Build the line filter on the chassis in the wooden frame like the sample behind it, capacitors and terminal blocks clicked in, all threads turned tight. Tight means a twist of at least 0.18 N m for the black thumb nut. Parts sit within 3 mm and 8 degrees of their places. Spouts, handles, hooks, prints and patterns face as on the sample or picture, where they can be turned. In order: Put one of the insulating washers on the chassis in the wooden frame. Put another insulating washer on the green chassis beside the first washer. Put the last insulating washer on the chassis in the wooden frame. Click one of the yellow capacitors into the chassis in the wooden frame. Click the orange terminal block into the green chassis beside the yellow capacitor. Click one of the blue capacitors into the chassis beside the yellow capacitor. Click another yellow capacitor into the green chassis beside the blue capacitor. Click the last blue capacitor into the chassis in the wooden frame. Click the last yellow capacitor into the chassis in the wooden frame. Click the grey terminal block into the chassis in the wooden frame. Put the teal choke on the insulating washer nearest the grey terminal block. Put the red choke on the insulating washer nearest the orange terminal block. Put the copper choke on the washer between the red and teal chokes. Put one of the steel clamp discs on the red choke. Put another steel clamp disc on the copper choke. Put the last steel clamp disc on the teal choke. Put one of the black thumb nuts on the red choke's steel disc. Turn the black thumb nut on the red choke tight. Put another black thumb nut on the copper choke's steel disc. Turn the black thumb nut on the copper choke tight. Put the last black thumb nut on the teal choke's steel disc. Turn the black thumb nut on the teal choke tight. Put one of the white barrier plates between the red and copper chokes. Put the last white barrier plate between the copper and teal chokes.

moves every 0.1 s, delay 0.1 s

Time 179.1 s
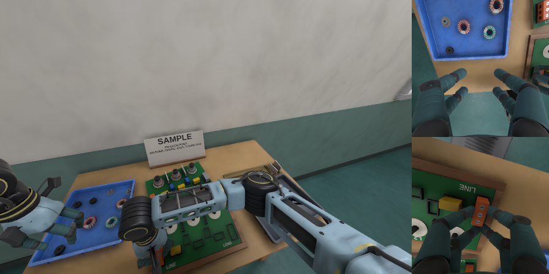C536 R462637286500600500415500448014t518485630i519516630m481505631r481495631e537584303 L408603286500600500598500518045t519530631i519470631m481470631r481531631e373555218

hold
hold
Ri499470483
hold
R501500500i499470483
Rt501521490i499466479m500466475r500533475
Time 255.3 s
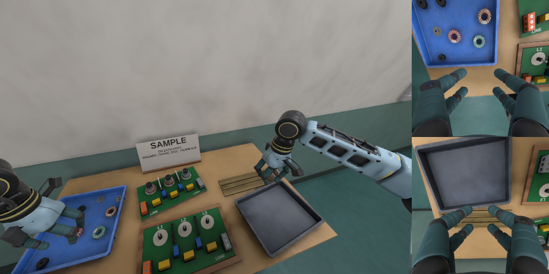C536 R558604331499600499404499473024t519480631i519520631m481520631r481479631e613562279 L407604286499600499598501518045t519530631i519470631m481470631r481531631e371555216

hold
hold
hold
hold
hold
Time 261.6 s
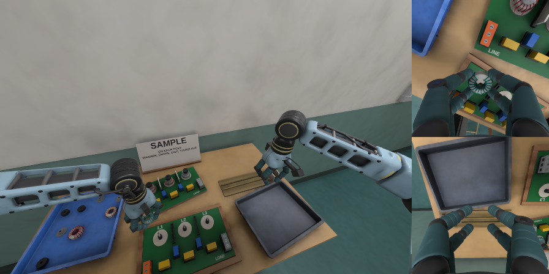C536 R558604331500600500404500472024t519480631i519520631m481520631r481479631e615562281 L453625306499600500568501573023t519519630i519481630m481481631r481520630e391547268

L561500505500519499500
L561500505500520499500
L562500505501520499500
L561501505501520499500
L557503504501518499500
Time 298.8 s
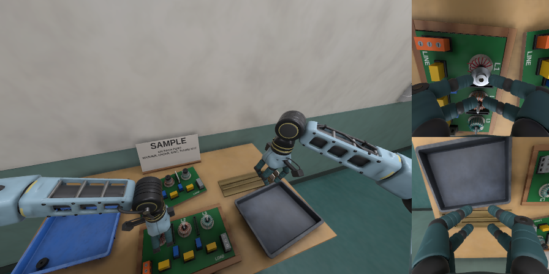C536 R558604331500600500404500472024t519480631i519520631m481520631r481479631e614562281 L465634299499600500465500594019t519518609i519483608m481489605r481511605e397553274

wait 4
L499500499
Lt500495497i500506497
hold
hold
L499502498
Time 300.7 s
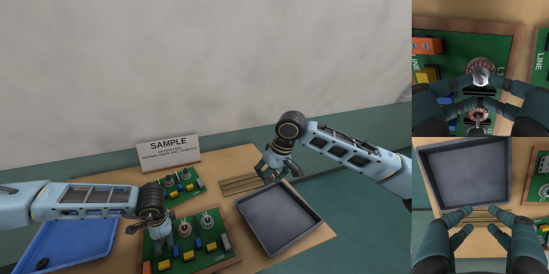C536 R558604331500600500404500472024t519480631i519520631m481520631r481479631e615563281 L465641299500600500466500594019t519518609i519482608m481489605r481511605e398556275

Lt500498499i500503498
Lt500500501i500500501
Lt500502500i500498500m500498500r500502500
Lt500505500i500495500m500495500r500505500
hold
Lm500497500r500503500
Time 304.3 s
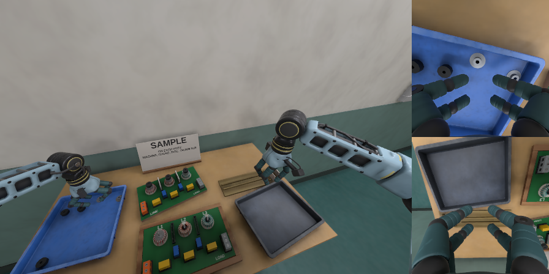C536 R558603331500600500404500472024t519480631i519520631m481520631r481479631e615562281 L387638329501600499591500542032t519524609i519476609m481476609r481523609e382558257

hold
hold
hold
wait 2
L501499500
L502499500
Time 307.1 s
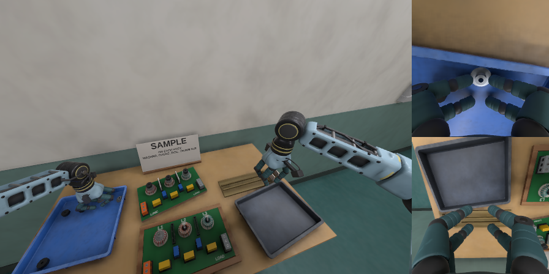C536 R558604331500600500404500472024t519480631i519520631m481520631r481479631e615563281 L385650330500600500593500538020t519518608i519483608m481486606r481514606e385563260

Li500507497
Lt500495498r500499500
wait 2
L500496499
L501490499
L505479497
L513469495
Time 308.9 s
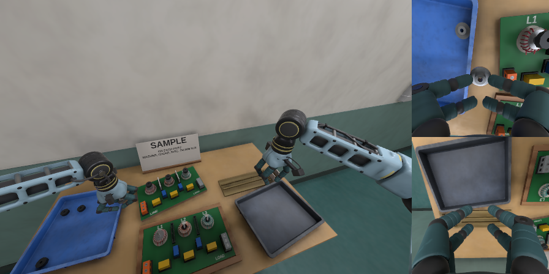C536 R558603331500600500404500472024t519480631i519520631m481520631r481479631e615562281 L424630318499600500593501538019t519518608i519482609m481488606r481511605e383552258

L561500479
L561500479e523496528
L561499480
L561499480t500496499i500508495m500501500
L561500480
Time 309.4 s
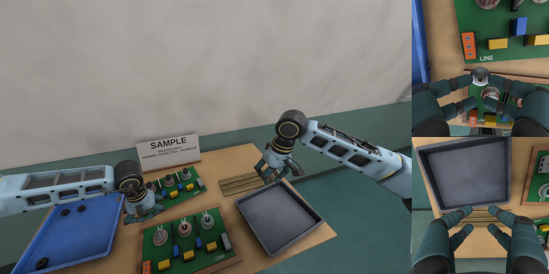C536 R558603331500600500404500472024t519480631i519520631m481520631r481479631e615562281 L451631309499600500593501538019t519518608i519482609m481488606r481511605e391551269

L560501480
L556503481
L550506482
L538509486
L525509491
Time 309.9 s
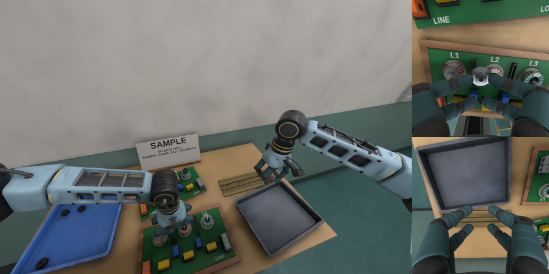C536 R558603331500600500404500472024t519480631i519520631m481520631r481479631e614562281 L476632301499600500593501538019t519518609i519483609m481489606r481511605e407552281

L512506495
L504503497
hold
hold
hold
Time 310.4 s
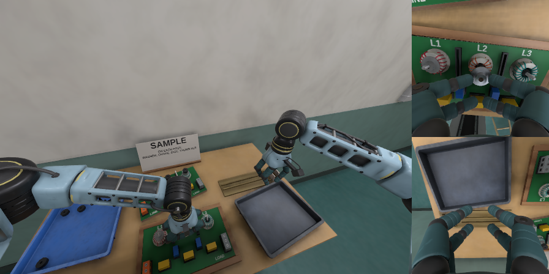C536 R558603331500600500404500472024t519480631i519520631m481520631r481479631e614562281 L483634299500600500593500538019t519518609i519483609m481489606r481511605e412554284

hold
hold
L498499499
hold
hold
L499500499
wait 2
L500502499t500495496i500507496
L500505499
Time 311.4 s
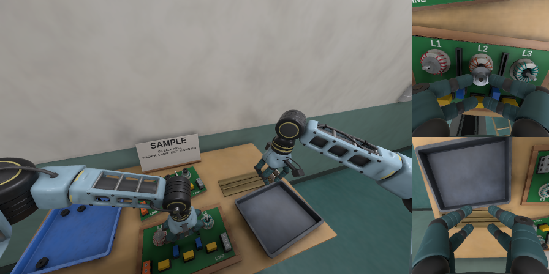C536 R558603331500600500404500472024t519480631i519520631m481520631r481479631e614562281 L483634299500600500593500538019t519518609i519483609m481489606r481511605e412554284

L500509499
L499512499
L499513499e504504502
L499512498
L499508498
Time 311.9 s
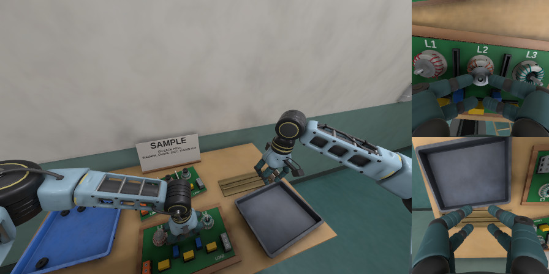C536 R558604331500600500404500472024t519480631i519520631m481520631r481479631e614562281 L483639299500600500593500538019t519518608i519482609m481489606r481511605e413556284

L499505499
L499503499
hold
hold
Lt500498499i500504498
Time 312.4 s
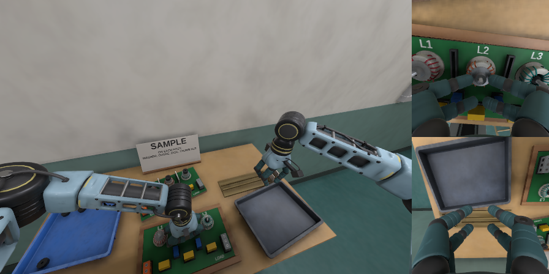C536 R558605331500600500404500472024t519480631i519520631m481520631r481479631e614563281 L483642299500600500593500538020t519518608i519482608m481489606r481511605e414557285

Lt500500501i500500501
Lt500502500i500498500m500498500r500502500
Lt500505500i500495500m500495500r500505500
hold
Lm500497500r500503500
Li500497501
Lt500502501
Lt500504502i500496502m500494502r500506502
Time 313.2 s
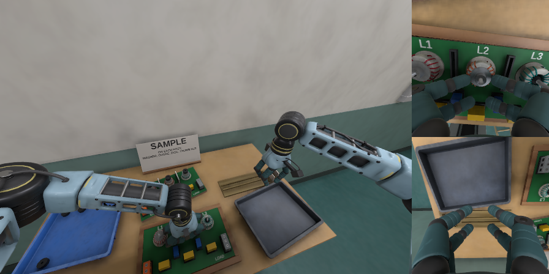C536 R558605331500600500404500472024t519480631i519520631m481520631r481479631e614563281 L483642299500600500593500538027t519522608i519479608m481484606r481516605e413557285

Lt500502501i500495502m500493502r500507503
Lt500500501i500495502m500494502
Lt500499500i500495502m500496502r500504502
L499496499i500501500
L499489499
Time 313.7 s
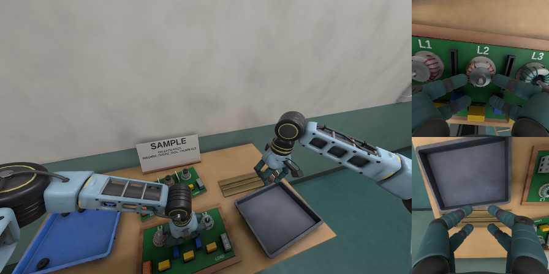C536 R558605331500600500404500472024t519480631i519520631m481520631r481479631e614563281 L483642299500600500593500538033t519524609i519475610m481478608r481522608e414558285

L499478499
L500466499
L497462500t500510507i500490508m500488508r500512508
L491467502500501500500t500518518i500477522m500476522r500524522
L479478505t500519519
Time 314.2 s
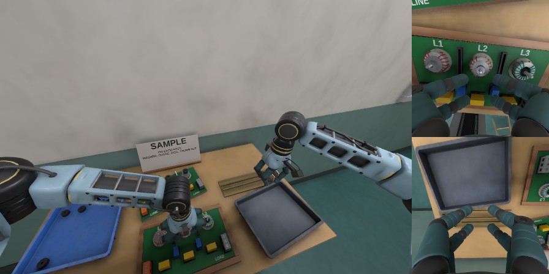C536 R558605331500600500404500472024t519480631i519520631m481520631r481479631e614563281 L482632299500600500593500538035t519526611i519474611m481475611r481525610e411553284

L466489509500502500500
L453496513500502500500t500508505i500494504m500494504r500506504
L444499516500502500500t500504502
L439500518500502500500r500501501
L438500518500503501500
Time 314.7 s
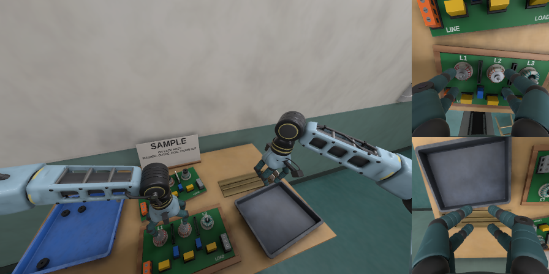C536 R558604331500600500404500472024t519480631i519520631m481520631r481479631e615563281 L467626304500600500594500535079t519548630i519452631m481452631r481547630e399550276

L438500518500503501500
L438500518500503501500
L438500519e480500474
L438500519500503501500
L438499519501503501500
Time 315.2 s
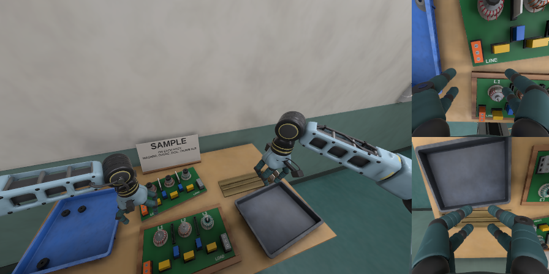C536 R558604331500600500404500472024t519480631i519520631m481520631r481479631e615563281 L440626313501600500595500531080t519548631i519452631m481452631r481548631e386551262

L438499518501503500500
L438502518501503500500
L438505519500503501500
L440511519
L444518517500502501500
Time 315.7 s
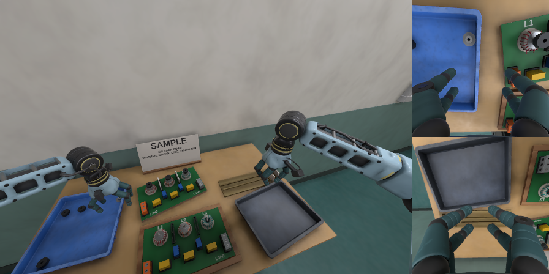C536 R558604331500600500404500472024t519480631i519520631m481520631r481479631e615563281 L412627322501600500596499527080t519548631i519452631m481452631r481548631e381553254

L454521513
L467518510501502501500
L480511506
hold
hold
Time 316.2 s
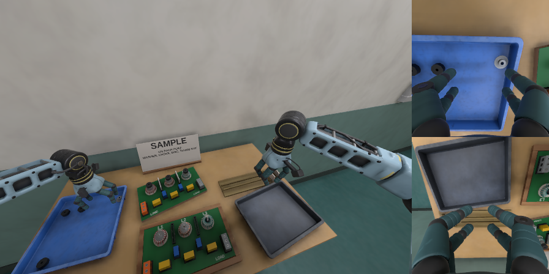C536 R558604331500600500404500472024t519480631i519520631m481520631r481479631e615562281 L394634327501600499597499524080t519548631i519452631m481452631r481548631e381557255

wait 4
L501500499
hold
hold
L501499499
hold
hold
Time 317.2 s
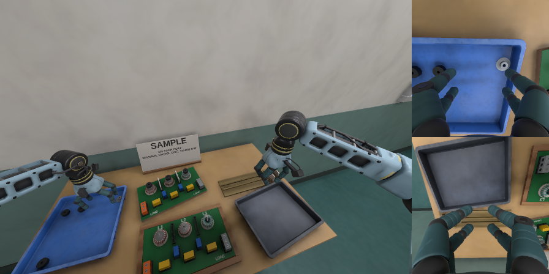C536 R558604331500600500404500472024t519480631i519520631m481520631r481479631e615563281 L393635328500600500597500524080t519548631i519452631m481452631r481548631e381557255

L501505499
L501510500
L501513500
L501513500
L501512499e502501504
L501510498
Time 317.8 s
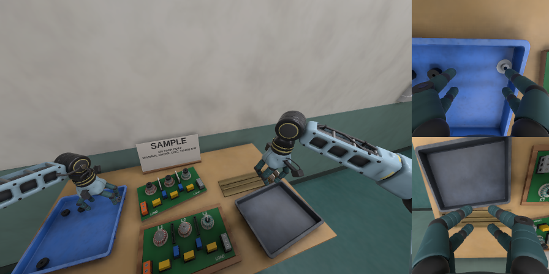C536 R558604331500600500404500472024t519480631i519520631m481520631r481479631e615563281 L394639328500600500597500524080t519548631i519452631m481452631r481548631e382558256

L501507499
L501504499
L500502497
L499501494
L498501490
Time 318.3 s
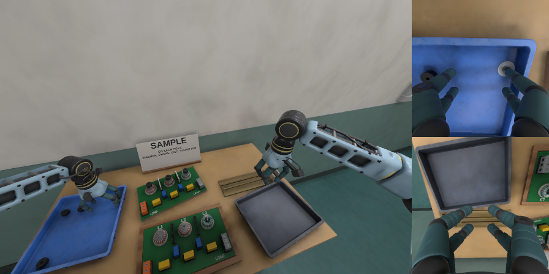C536 R558604331500600500404500472024t519480631i519520631m481520631r481479631e615562281 L394641328500600500597500524080t519548631i519452631m481452631r481548631e382558257

L498501486
L498501483
L498501483t500499501
L498501485
L498501489t500498501
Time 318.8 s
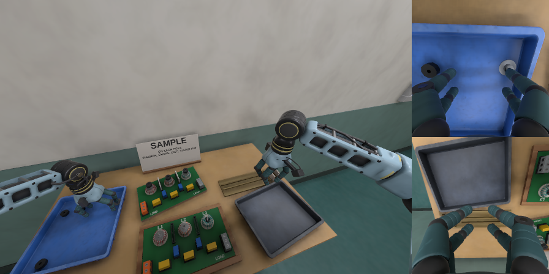C536 R558604331500600500404500472024t519480631i519520631m481520631r481479631e615562281 L393641323500600501597499524081t519549631i519452631m481452631r481548631e380558252

L499500493
L499498496
L499493498
L500488499
L500483499t500500499
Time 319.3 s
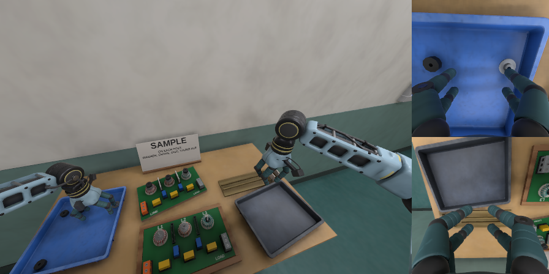C536 R558604331500600500404500472024t519480631i519520631m481520631r481479631e615562281 L393641320500600500597500524079t519548632i519452631m481452631r481548631e379557250

L501482499
L501487499
L500493499t500501500
hold
hold
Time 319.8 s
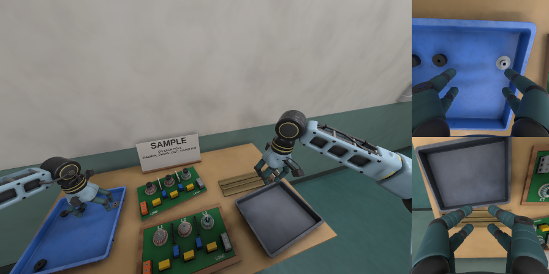C536 R558604331500600500404500472024t519480631i519520631m481520631r481479631e615562281 L393635320500600500597500524079t519548631i519452631m481452631r481548631e378556248

hold
L501499500500504500500t500495499i500505498m500506497r500495498
L502499501500511500500t500488489i500513487m500515486r500487487
L504499503500522500500t500486485i500515485m500518483r500485485
L506500505500533500500t500485484i500515484m500514485r500485484
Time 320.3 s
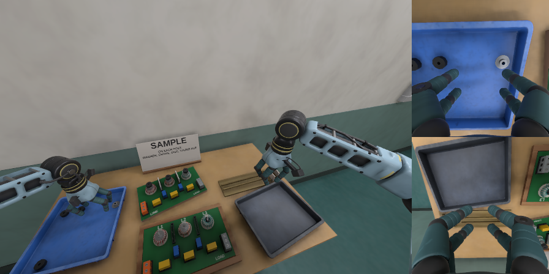C536 R558604331500600500404500472024t519480631i519520631m481520631r481479631e615562281 L393635320500600500599500516063t519539625i519460625m481462624r481539626e378556249

L508500506500544500500t500489488i500511488m500509489r500489488
L509500507500552500500t500491492i500509491m500507493r500492491e506498512
L509499508500556500500t500499499i500501499m500502498r500499499
L509500509501556500500t500497499i500505498m500505498r500495498
L508505508501552500500t500500499i500500499m500500499r500500499
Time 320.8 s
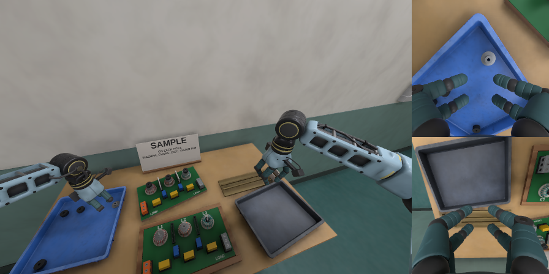C536 R558603331500600500404500472024t519480631i519520631m481520631r481479631e615562281 L396634324500600500585500447036t519526611i519474611m481475611r481526611e380555252

L507511507500546500500t500498498i500503498m500503499r500496498
L505515504500534500500i500500498m500500499r500499498
L504515503500523500500i500501499m500503498r500499499
L502510501500512500500m500500499
hold
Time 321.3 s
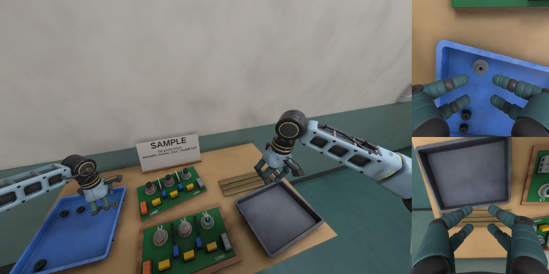C536 R558603331500600500404500472024t519480631i519520631m481520631r481479631e615562281 L399640327500600500543500410032t519524609i519476609m481478609r481523609e382558256

L501501499
hold
hold
L500506499
L500512499
L500517499
